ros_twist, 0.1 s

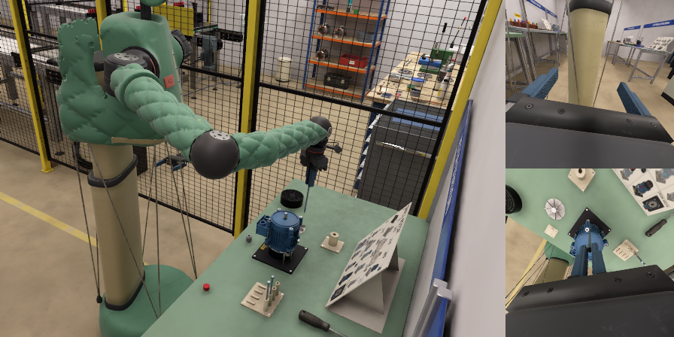R 725 -189 331, 0 0 -100, 54 -84 0, 9. L -27 354 -4, -38 -92 4, -92 37 -10, 110. Base. Camera 657 -1449 1036, -10 88 -47, 99 15 7

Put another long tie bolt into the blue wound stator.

right_twist: {linear: {x: 0.006, y: 0.034, z: -0.027}, angular: {x: 0.04, y: 0.00, z: 0.28}}
right_gripper: {position: 0.000}
left_twist: {linear: {x: 0.000, y: 0.000, z: 0.000}, angular: {x: 0.00, y: 0.00, z: 0.00}}
left_gripper: {position: 0.110}
cmd_vel: {linear: {x: 0.000, y: 0.000}, angular: {z: 0.00}}
